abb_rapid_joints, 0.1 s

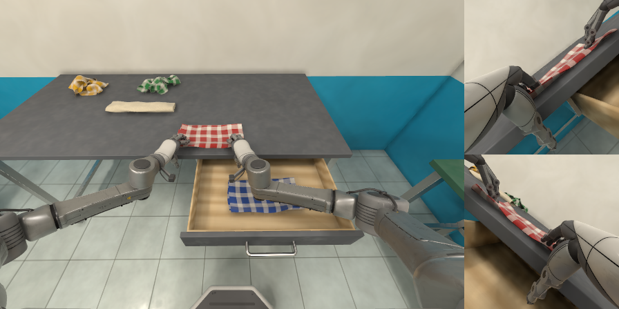R joints 40 31 -73 91 -29 -48 92, 684 -7 782, 53 18 -83, 79 27 56, 104, tips 9 -9 133, 25 112 135, 7 113 136, -11 113 132. L joints 29 53 -61 96 -34 -28 99, 682 219 783, 52 -16 -84, -80 25 -55, 104, tips 9 10 133, 25 -110 136, 7 -113 136, -12 -113 132. Torso joints 690. Base. Head 0 48. Camera 134 1 1387, 67 0 -75, 0 -100 0
T_ROB_R: MoveAbsJ [40.1,31.0,-72.7,91.5,-28.6,-47.9,91.8], vmax, fine, tool0;
T_ROB_R: g_MoveTo 103.7;
T_ROB_R: Set_thumb [8.8,-9.4,133.2];
T_ROB_R: Set_index [25.3,112.4,134.8];
T_ROB_R: Set_middle [6.6,112.8,135.6];
T_ROB_R: Set_ring [-11.4,112.7,131.7];
T_ROB_L: MoveAbsJ [28.8,53.2,-61.2,95.7,-33.7,-28.3,98.6], vmax, fine, tool0;
T_ROB_L: g_MoveTo 103.7;
T_ROB_L: Set_thumb [8.8,9.7,133.1];
T_ROB_L: Set_index [24.5,-110.0,135.5];
T_ROB_L: Set_middle [6.7,-112.8,135.7];
T_ROB_L: Set_ring [-11.6,-112.5,131.6];
Set_torso [690.3];
Set_base [0.0,0.0,0.0];
Set_head [0.0,48.0];

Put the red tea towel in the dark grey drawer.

T_ROB_R: MoveAbsJ [39.3,30.6,-72.3,90.6,-31.0,-47.1,93.0], vmax, fine, tool0;
T_ROB_R: g_MoveTo 99.0;
T_ROB_R: Set_thumb [8.8,-6.4,134.2];
T_ROB_R: Set_index [25.3,108.4,135.8];
T_ROB_R: Set_middle [6.6,110.7,135.7];
T_ROB_R: Set_ring [-11.4,111.2,131.7];
T_ROB_L: MoveAbsJ [27.4,52.2,-59.7,94.4,-37.3,-27.1,100.7], vmax, fine, tool0;
T_ROB_L: g_MoveTo 99.4;
T_ROB_L: Set_thumb [9.8,5.7,134.1];
T_ROB_L: Set_index [24.7,-110.7,135.2];
T_ROB_L: Set_middle [6.8,-110.0,135.7];
T_ROB_L: Set_ring [-11.6,-111.1,131.6];
Set_head [-0.1,47.9];
